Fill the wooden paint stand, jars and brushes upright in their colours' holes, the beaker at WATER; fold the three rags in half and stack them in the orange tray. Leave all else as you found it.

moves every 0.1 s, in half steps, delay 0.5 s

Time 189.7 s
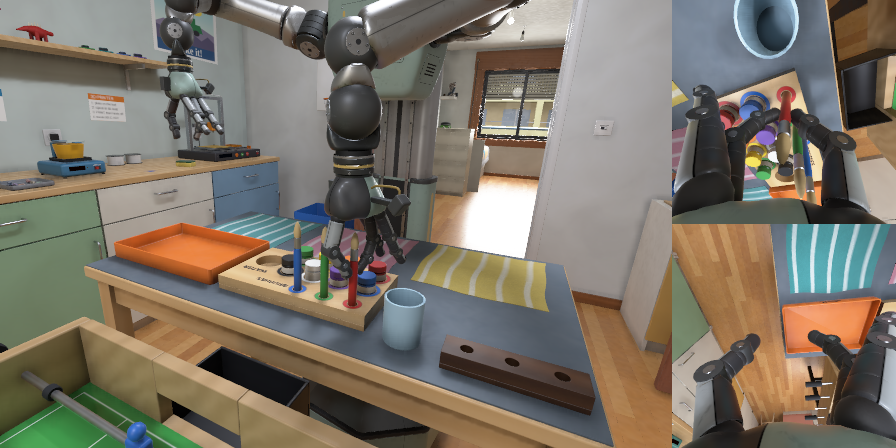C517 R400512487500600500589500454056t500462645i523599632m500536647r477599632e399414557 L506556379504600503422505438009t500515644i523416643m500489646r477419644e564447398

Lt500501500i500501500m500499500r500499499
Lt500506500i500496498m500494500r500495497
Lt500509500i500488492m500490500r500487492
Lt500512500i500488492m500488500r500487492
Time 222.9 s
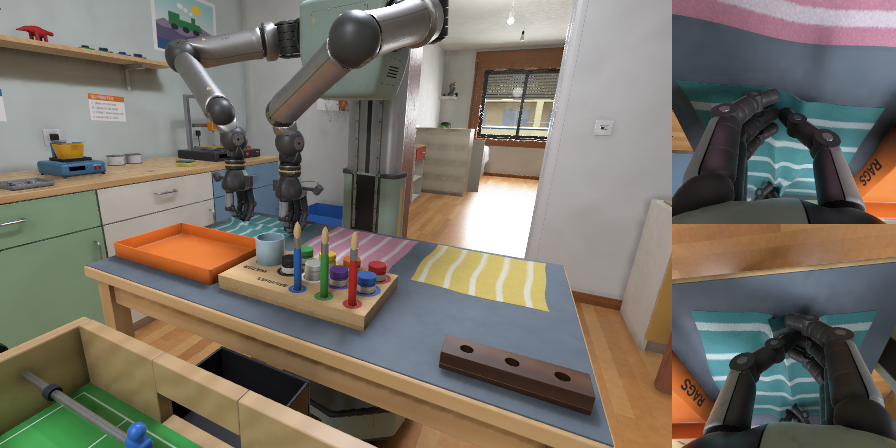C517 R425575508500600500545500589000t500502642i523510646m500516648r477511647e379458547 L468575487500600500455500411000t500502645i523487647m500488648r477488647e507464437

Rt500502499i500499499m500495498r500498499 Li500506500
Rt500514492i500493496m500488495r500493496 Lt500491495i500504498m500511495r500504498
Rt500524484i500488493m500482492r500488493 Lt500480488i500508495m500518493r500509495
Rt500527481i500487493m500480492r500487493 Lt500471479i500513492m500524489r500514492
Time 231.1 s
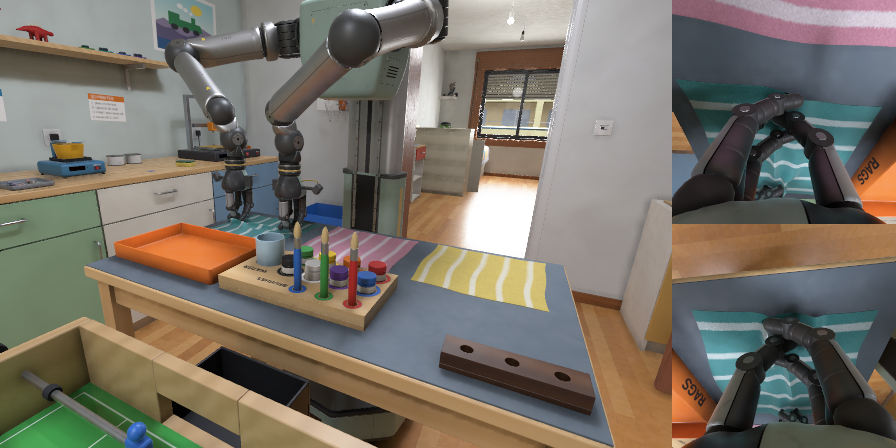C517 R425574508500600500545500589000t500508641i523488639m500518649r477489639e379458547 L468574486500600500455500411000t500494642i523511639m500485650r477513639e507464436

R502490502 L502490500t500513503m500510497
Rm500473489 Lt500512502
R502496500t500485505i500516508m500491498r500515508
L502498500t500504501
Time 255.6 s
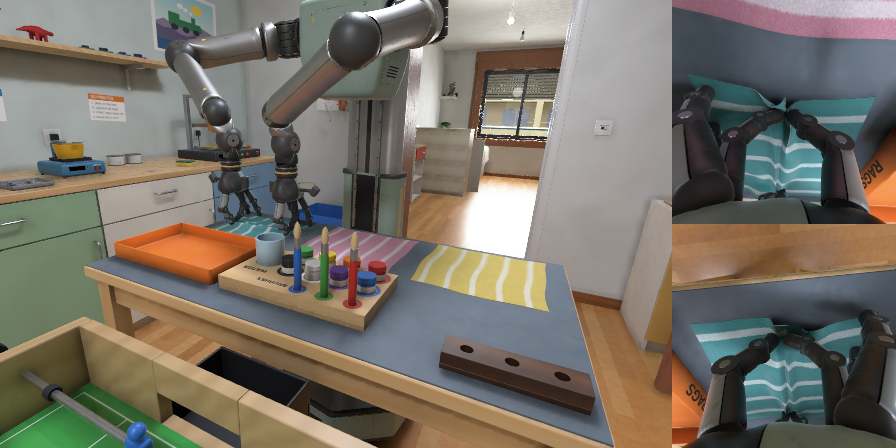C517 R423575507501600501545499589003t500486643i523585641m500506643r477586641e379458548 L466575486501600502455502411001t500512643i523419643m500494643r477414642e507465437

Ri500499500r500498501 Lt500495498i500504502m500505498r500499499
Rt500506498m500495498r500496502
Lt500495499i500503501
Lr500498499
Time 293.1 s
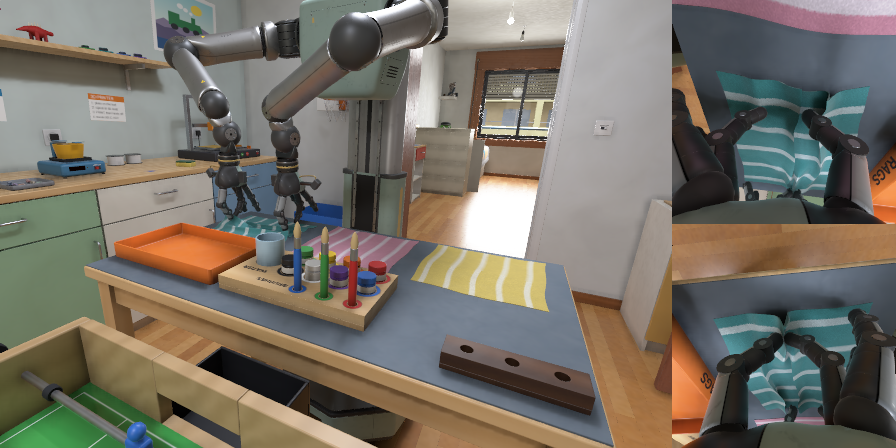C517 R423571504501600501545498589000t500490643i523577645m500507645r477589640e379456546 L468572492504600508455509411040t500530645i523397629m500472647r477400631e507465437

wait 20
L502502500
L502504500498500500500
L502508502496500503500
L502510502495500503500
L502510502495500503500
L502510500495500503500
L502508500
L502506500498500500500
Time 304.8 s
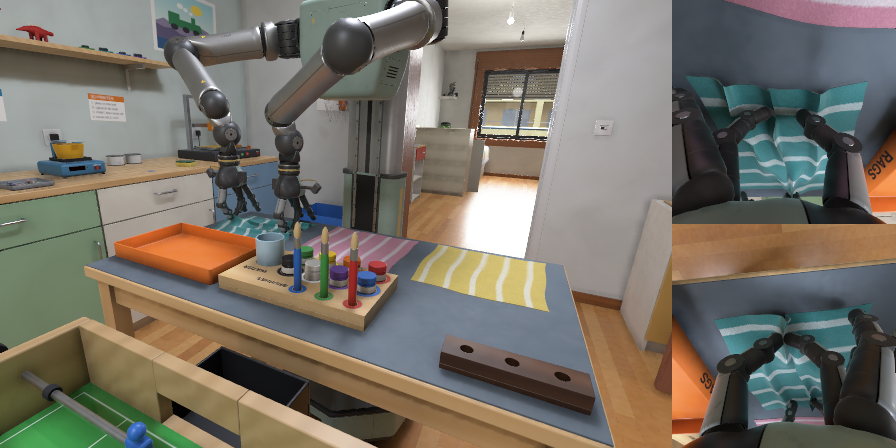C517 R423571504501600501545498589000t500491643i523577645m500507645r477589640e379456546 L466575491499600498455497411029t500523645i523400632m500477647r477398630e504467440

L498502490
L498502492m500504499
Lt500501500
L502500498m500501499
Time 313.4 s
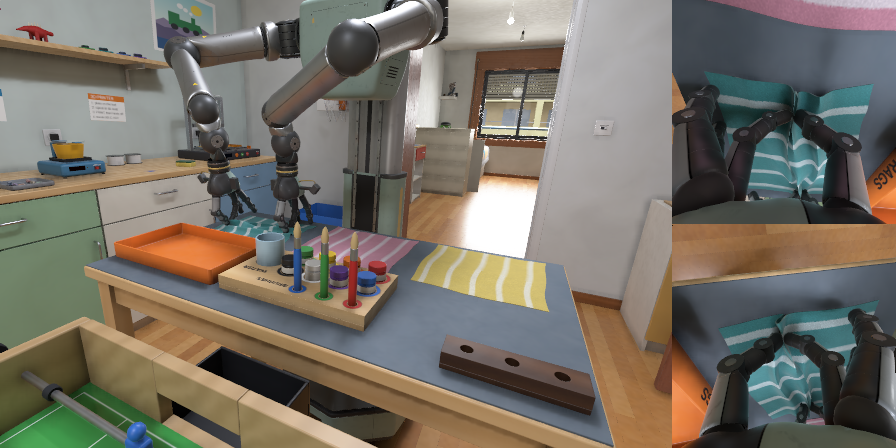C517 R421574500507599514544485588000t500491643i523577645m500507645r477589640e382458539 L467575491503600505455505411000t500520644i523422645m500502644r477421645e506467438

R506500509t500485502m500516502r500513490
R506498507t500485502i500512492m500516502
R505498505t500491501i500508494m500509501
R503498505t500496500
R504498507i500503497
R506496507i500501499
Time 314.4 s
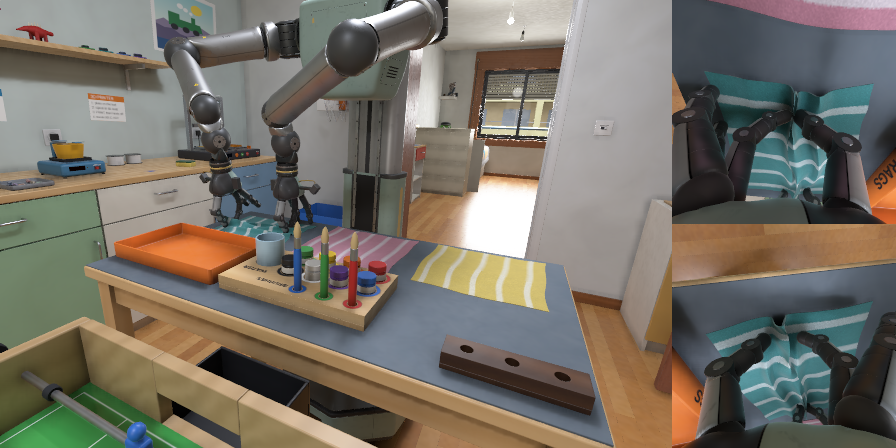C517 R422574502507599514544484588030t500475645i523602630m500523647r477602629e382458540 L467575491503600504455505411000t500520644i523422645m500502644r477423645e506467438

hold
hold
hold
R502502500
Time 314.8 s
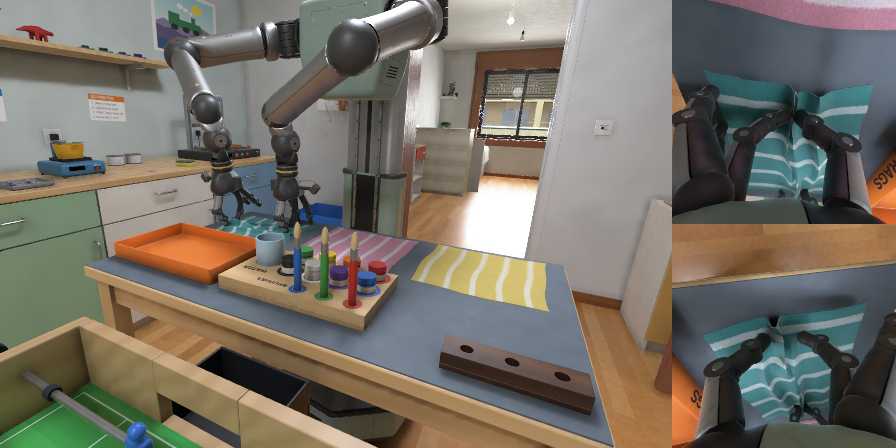C517 R422574503507599514544484588030t500475645i523603629m500523647r477602629e382458541 L467575491503600504455505411000t500520644i523422645m500502644r477423645e506467438

hold
R502502500
R500502500
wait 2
R503502504
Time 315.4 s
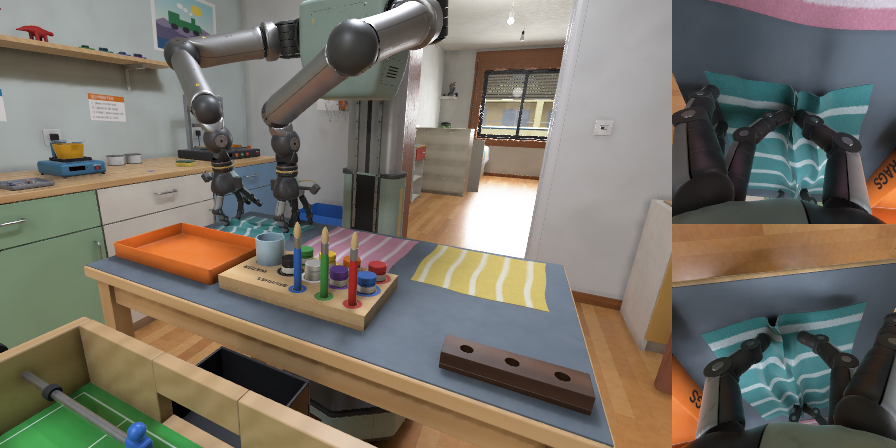C517 R422574503507599514544484588030t500475645i523603629m500523647r477602629e382458540 L467575491503600504455505411000t500520644i523422645m500502644r477423645e506467438

R503502505t500499501
R506500507
R506502511
R506502511
R507502513
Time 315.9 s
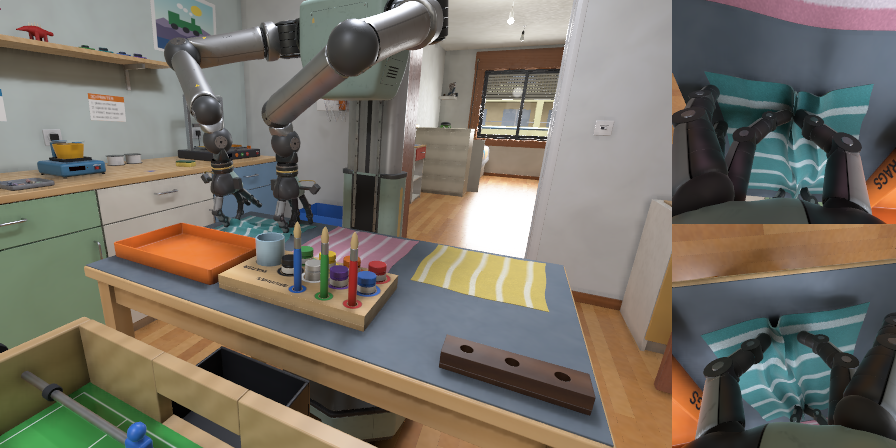C517 R422574503507599514544485588030t500476644i523603629m500523647r477602629e382458540 L467575491503600505455505411000t500520644i523422645m500502644r477423645e506467438

R507504515t500502500
R509504514
R509504514t500503499
R507504515t500504499
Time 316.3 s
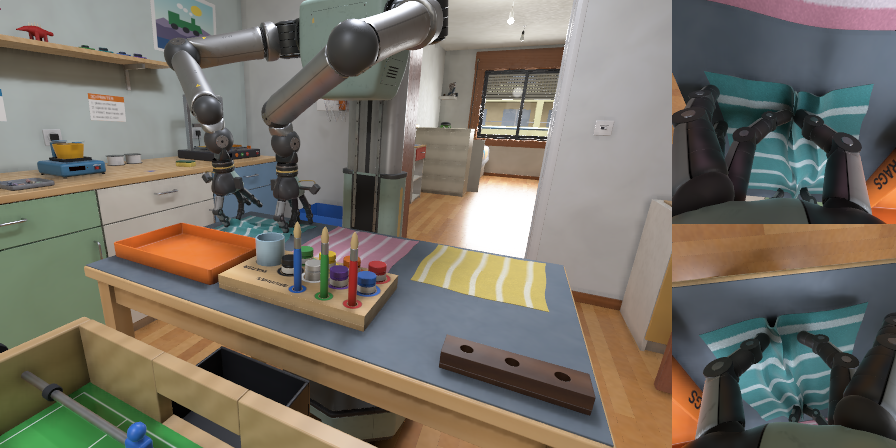C517 R423574503507599513545485588032t500474645i523603629m500523647r477602629e382458541 L467575491503600505455505411000t500520644i523422645m500502644r477423645e506467438

R507504515
R507504513t500504499
R507504513t500504499
R507502515t500505499
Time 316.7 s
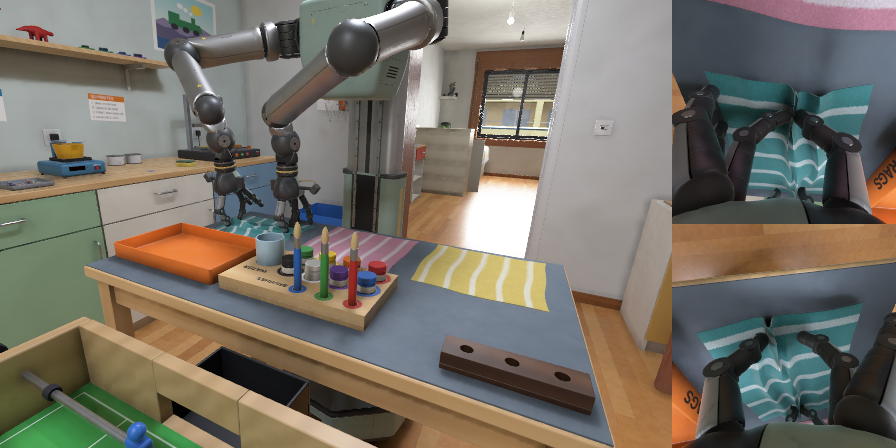C517 R423574505506599513545486588033t500473646i523603629m500523647r477602629e381458542 L467575491503600505455505411000t500520644i523422645m500502644r477423645e506467438

R509502514
R509502512
R506502511t500502500
R506502511
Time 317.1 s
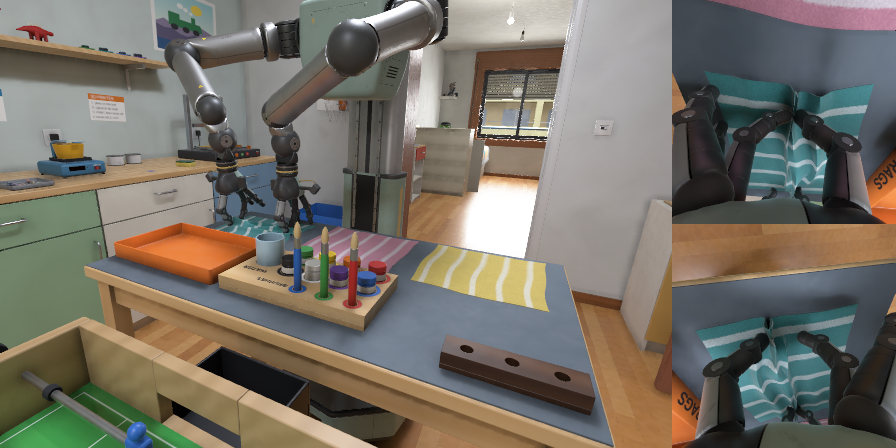C517 R424574506507599513545485588031t500474645i523603629m500523647r477602629e381459543 L467575491503600505455505411000t500520644i523422645m500502644r477423645e506467438

R506502509
R506502509t500501501
hold
hold
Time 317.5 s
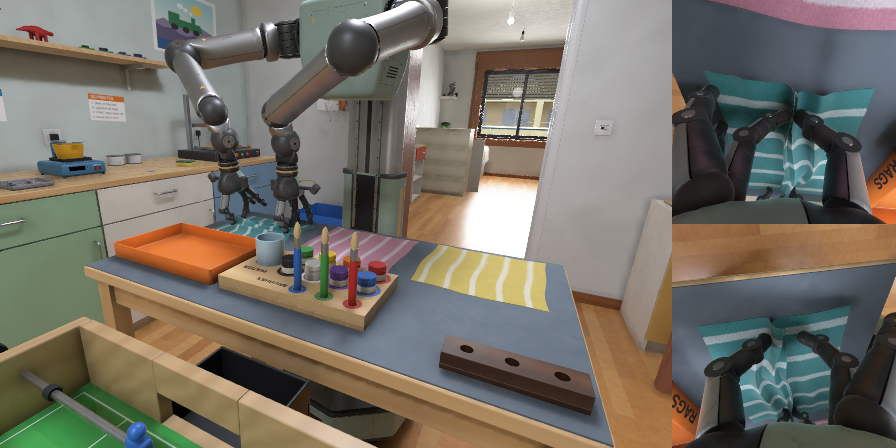C517 R425574509507599513544485588029t500477644i523603629m500523647r477602629e381459543 L467575491503600504455505411000t500520644i523422645m500502644r477423645e506467438

hold
Rt500504500m500498500
R506504507t500506500m500495500
R506502511
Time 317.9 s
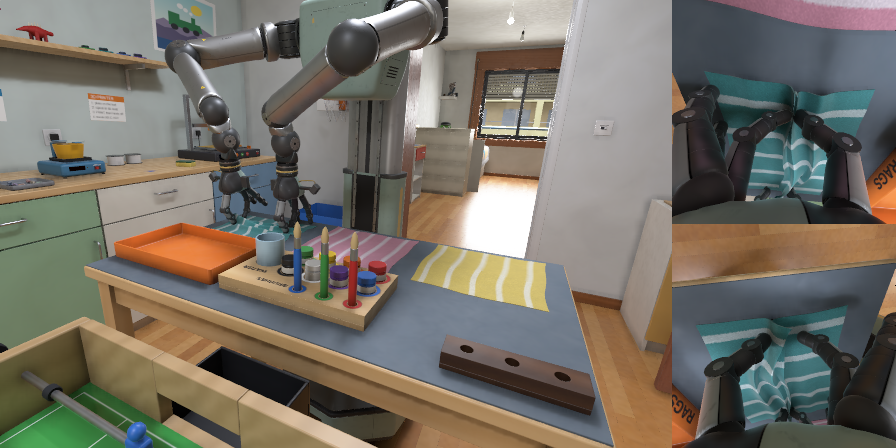C517 R426574509507599513545485588030t500476645i523603629m500523647r477602629e381459544 L467575491503600505455505411000t500520644i523422645m500502644r477423645e506467438

R507502513t500507499m500495500
R506502511t500507499m500495500
Rt500506499m500495500
Rt500506500m500495500
Rt500505500m500495500
Rt500505500m500495500
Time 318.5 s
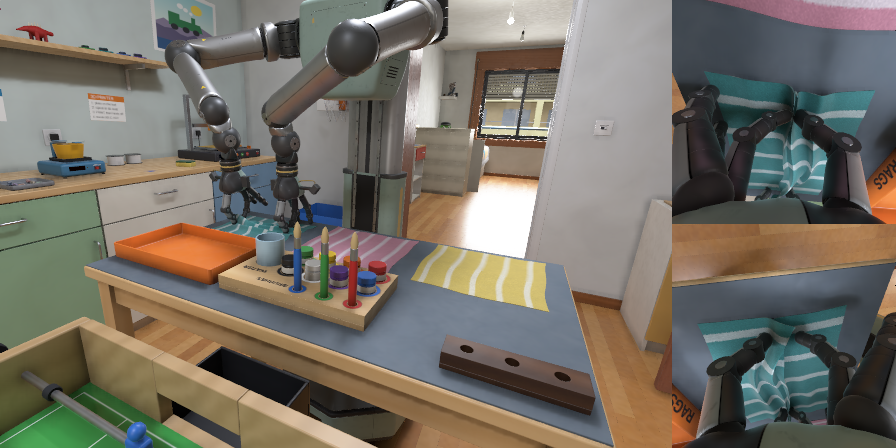C517 R426574510507599513545485588024t500478646i523603629m500519647r477602629e380459544 L467575491503600505455505411000t500520644i523422645m500502644r477423645e506467438

Rt500505500m500495500
Rt500505500m500495500
Rt500506500m500494500
Rt500506499m500494499
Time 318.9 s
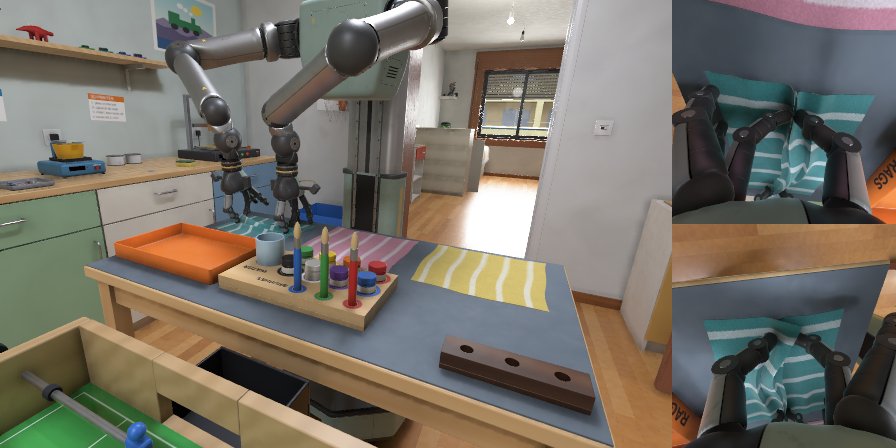C517 R426574511507599514544485588012t500484645i523603629m500514647r477602629e380459545 L467575491503600504455505411000t500520644i523422645m500502644r477423645e506467438

Rt500507499m500493499
Rt500505498m500492497
Rt500512495i500496503m500483492r500498502
Rt500518491i500494505m500474486r500494505
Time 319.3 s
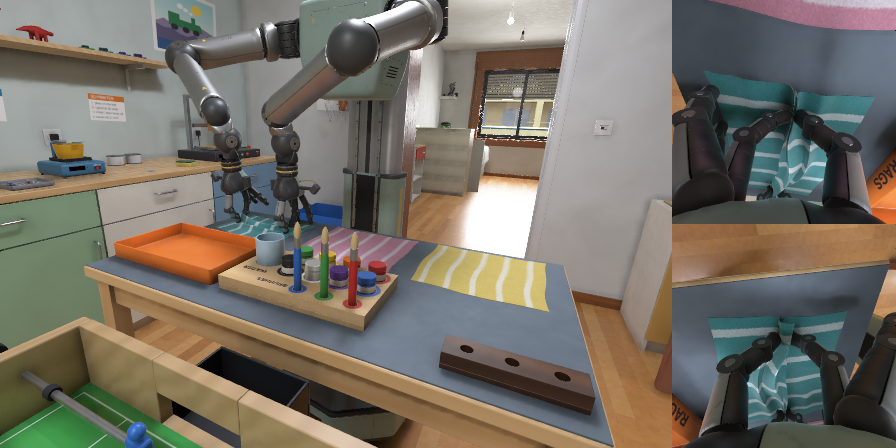C517 R426574511507599514544484588004t500488645i523603629m500509647r477602629e380459545 L467575491503600505455505411000t500520644i523422645m500502644r477423645e506467438

Rt500520490i500494505m500472484r500492506
Ri500494505r500493506
Ri500494505r500494505
Ri500493505r500493504
Ri500493504
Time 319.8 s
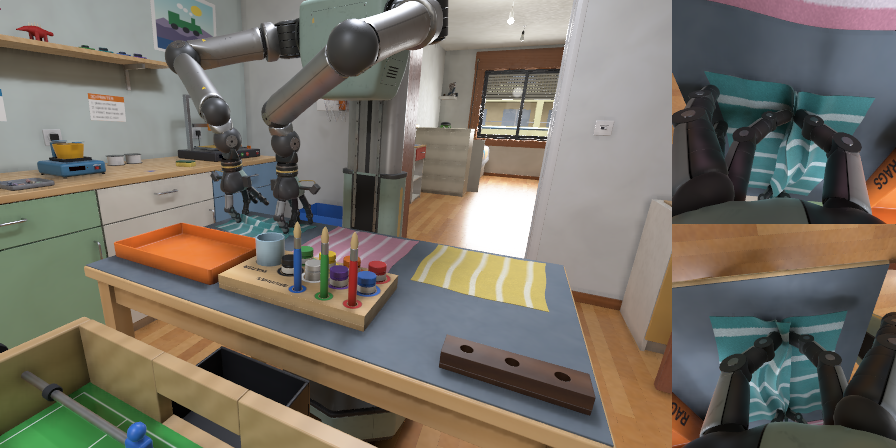C517 R426574511507599514544484588001t500489646i523600631m500508648r477602630e380459545 L467575491503600505455505411000t500520644i523422645m500502644r477423645e506467438

Ri500494504r500497502
Ri500494504
Ri500493504
Ri500497502 L502498502
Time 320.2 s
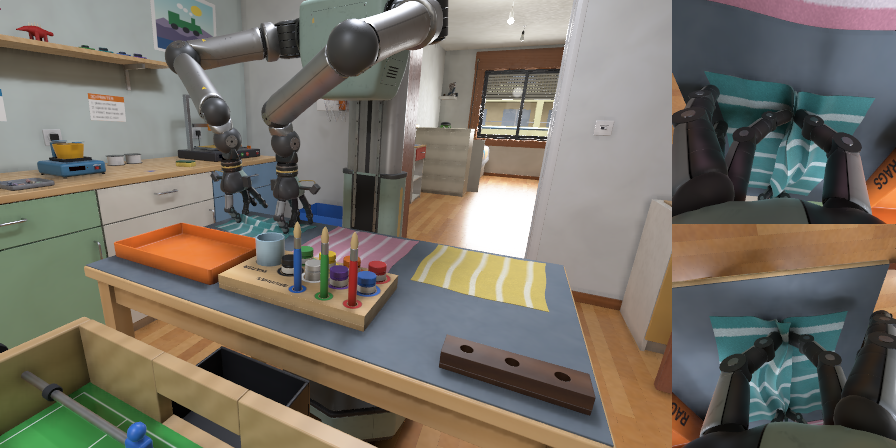C517 R426574511507599514544484588001t500489646i523594637m500508648r477593637e380459545 L467575491503600505455505411000t500520644i523422645m500502644r477423645e506467438

R502498502498500500500i500499500 L502496502
R502496502i500499500e500492498 L502492502
R502492502496500503500i500499500 L502490500498500502500
R502488502496500503500i500497501 L502488500
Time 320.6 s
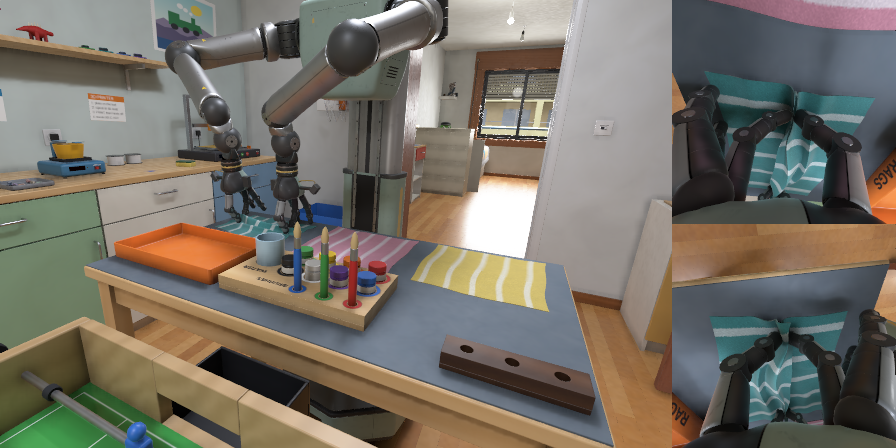C517 R426574511507599514544484588001t500489646i523586642m500508648r477586642e380459545 L467575491503600505455505411000t500520644i523422645m500502644r477423645e506467438

R502486502496500503500i500497501 L502486502
R502484498495500503500i500497501 L502482502498500500500
R502484500493500504500i500498501 L502482502
R502482500493500504500 L502482502498500500500
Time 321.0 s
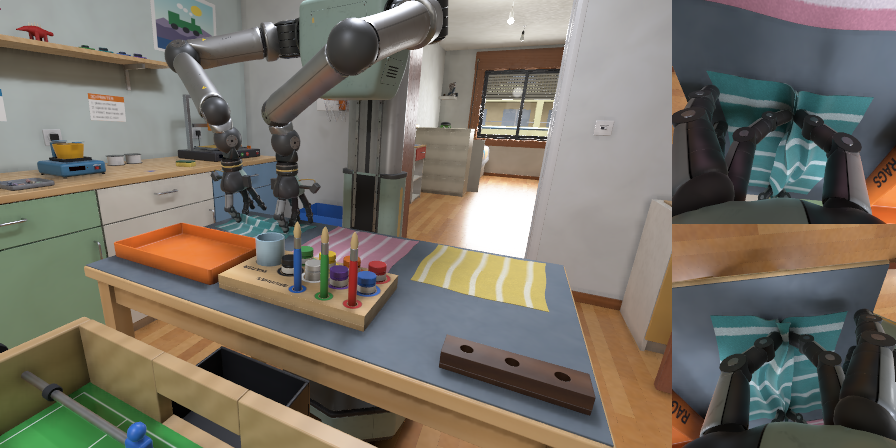C517 R426574511507599513544486588001t500490646i523582643m500508648r477586642e380459545 L467574492503600504455505411000t500520644i523422645m500502644r477423645e506467438

R502482500495500503500 L502482502498500502500
R502484500495500503500 L502482502498500502500
R502484500495500503500i500499500 L502482500498500500500e492484500
R502484500495500503500 L502484500496500501500
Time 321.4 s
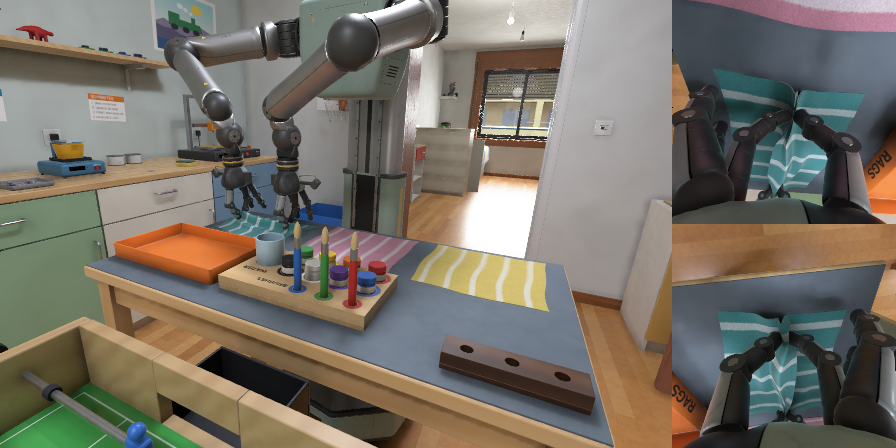C517 R426571511505599509545490589001t500490646i523579645m500508648r477587642e379457546 L467571491502600503455503411000t500520644i523422645m500502644r477423645e506465438

R502486500495500503500 L502484502
R502488500495500503500 L502486502
R504490499 L502490502
R504492501498500500500 L504492499
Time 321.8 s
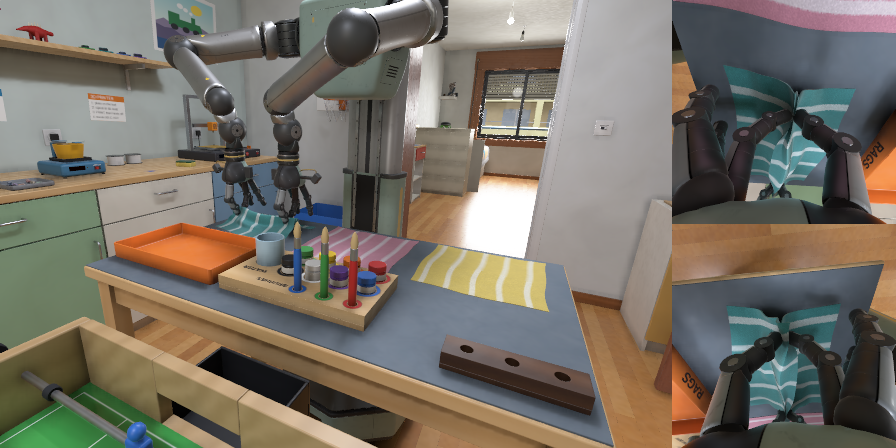C517 R426568511502600505545495589001t500490646i523578645m500508648r477587642e378455548 L467567492501600502455502411000t500520644i523422645m500502644r477423645e506463437

R502494502498500500500
L502498502498500500500
hold
L502498502
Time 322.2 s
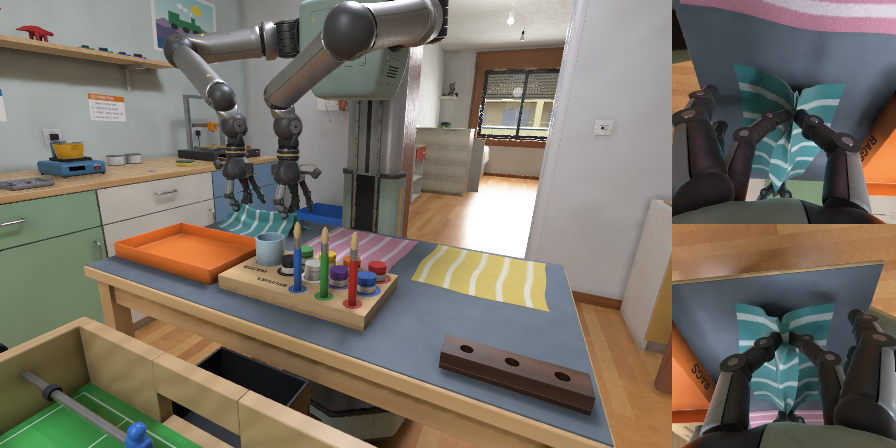C517 R426565511500600501545499589001t500490646i523577645m500508648r477587642e378454550 L467564492500600500455501411000t500520644i523422645m500502644r477423645e504461437

hold
hold
hold
hold
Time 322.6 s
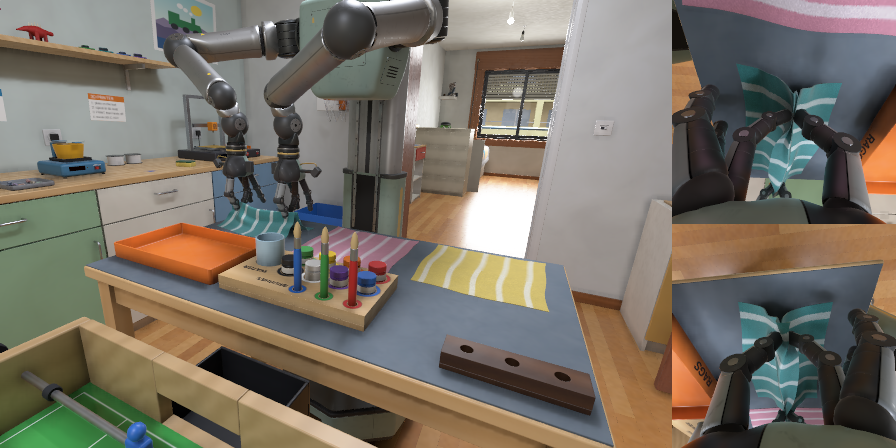C517 R426565511500600500545500589001t500490646i523577645m500508648r477587642e377453551 L467564492500600500455500411000t500520644i523422645m500502644r477423645e504460437

hold
hold
hold
hold
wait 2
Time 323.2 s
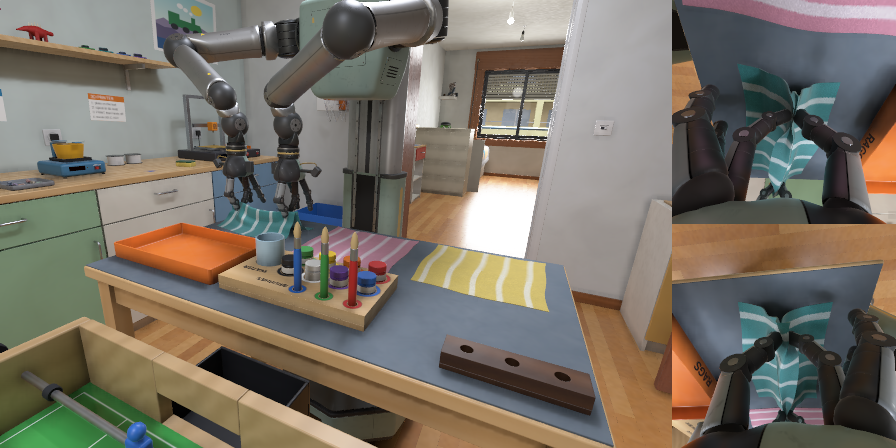C517 R426565511500600500545500589001t500490646i523577645m500508648r477587642e377453551 L467564492500600500455500411000t500520644i523422645m500502644r477423645e504460437

hold
R502496500 L502496500
R502494500 L502494500
R502490500 L504490499
R502486498 L504486501
R501482496 L502480500
R501478496 L500476500
R501474496 L500472500
R499470496 L502470500e495466495
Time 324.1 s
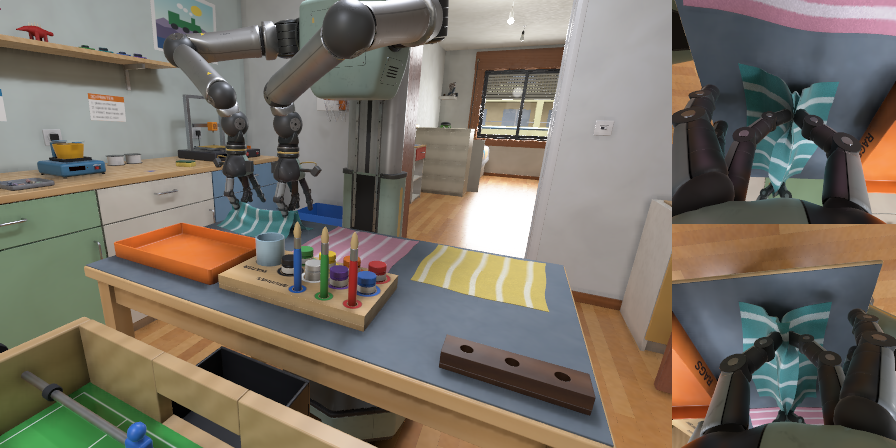C517 R426564511500600500545500589001t500490646i523577645m500508648r477587642e377453551 L467563491500600500455500411000t500519644i523422645m500502644r477423645e504460437

R499466494 L502464498e491450496
R498464490 L501460496e495452495
R494462483 L498458492e506462489
R491464475 L495458485e508468490
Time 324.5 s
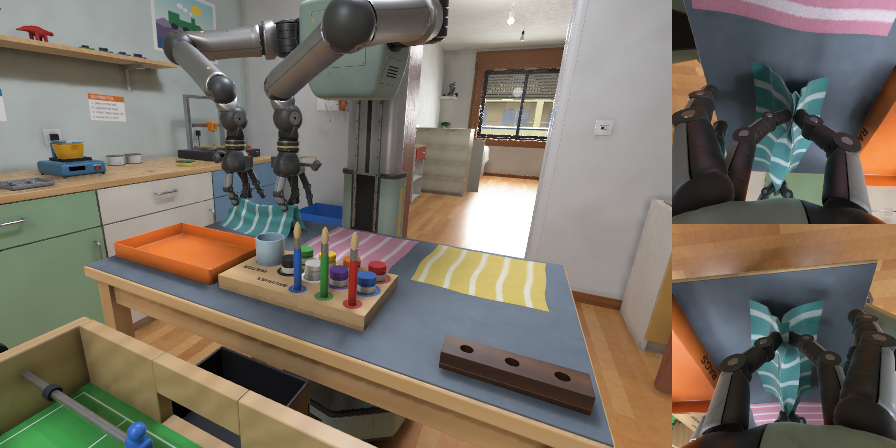C517 R426560510500600500545500589001t500490646i523577645m500508648r477587641e377451551 L467559491500600500455500411000t500519644i523422645m500502644r477423645e504457436

R488472470 L488464474e515470485
R484478462 L485472466e516474487
R481484459 L484482461
R481488459 L481488457
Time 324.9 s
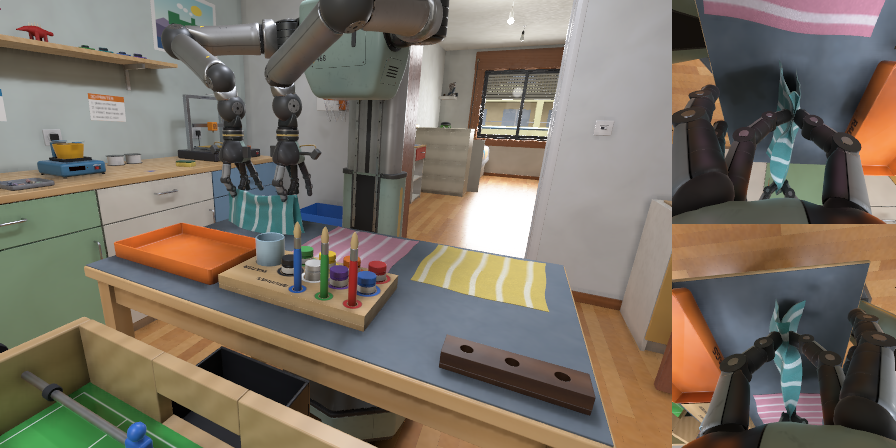C517 R425553508500600500545500589001t500490646i523577645m500508648r477587641e376447551 L466551490500600500455500411000t500519644i523422645m500502644r477423645e503449436

R481492459e508490478 L481490457
R481492457e509486474 L481490457
R481492459e509490476 L483492457
R482492461 L483492459
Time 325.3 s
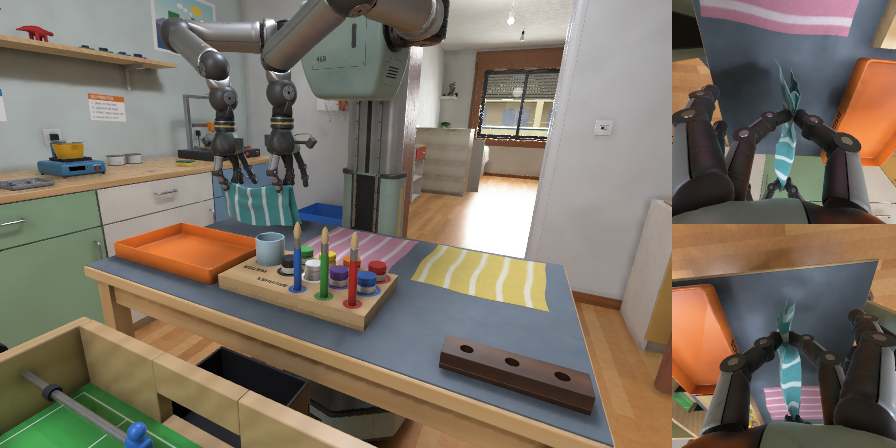C517 R421547501500600500545500589001t500490646i523577645m500508648r477587641e376443549 L463544484500600500455500411000t500519644i523422645m500502644r477423645e505442433

R484490462 L482490463500500502500
R485494468 L485494466
R486494470 L487494468
R488494474 L488494472
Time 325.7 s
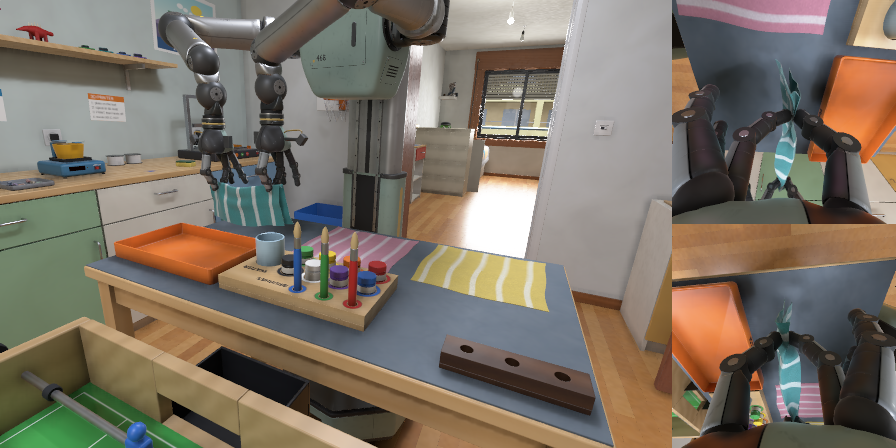C517 R416546491500600500545500589001t500490646i523577645m500508648r477587641e378440545 L458543475501600500455500411000t500519644i523422645m500502644r477423645e508439431

R491494477 L489494476
R492494481 L492494479
R495494485 L495494485
R496496489 L496496489
